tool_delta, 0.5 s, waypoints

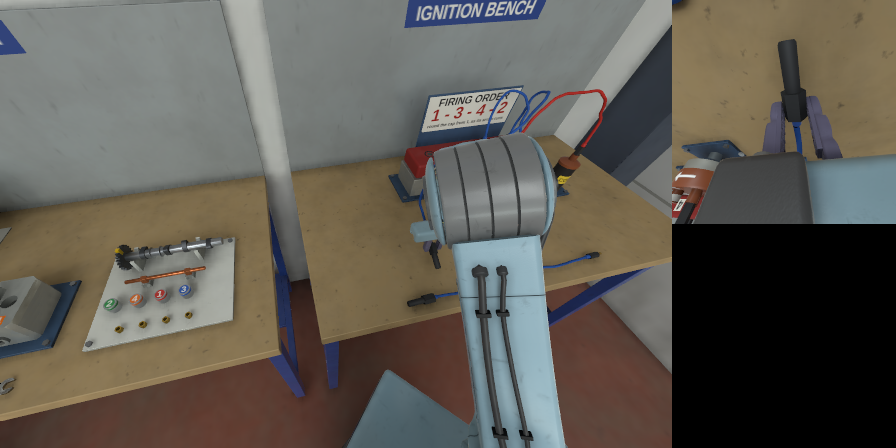R 267 573 416, 5 100 -2, -98 5 -17, 22. Base. Camera 631, 0 76 65, 100 0 0

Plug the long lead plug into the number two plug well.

R391428418524442527478 B500500500
